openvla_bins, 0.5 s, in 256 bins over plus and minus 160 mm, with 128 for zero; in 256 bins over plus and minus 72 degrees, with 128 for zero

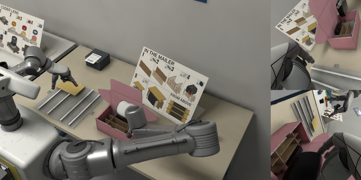R -21 113 1456, 35 19 92, -81 -43 40, 54, tips 11 3 134, 17 98 136, 7 49 67, -11 47 60. L -366 -19 1588, 2 73 68, -97 17 -15, 71, tips 9 9 133, 17 -110 135, 7 -47 80, -11 -43 71. Base. Camera 1257, -1 -73 -68

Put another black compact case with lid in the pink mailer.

82 112 153 128 129 129 94 128 128 128 128 128 128 128 128 128 128 128 128 127 128 128 128 128 128 173 128 128 128 128 128 128 128 128 128 128 128 128 128 128 128
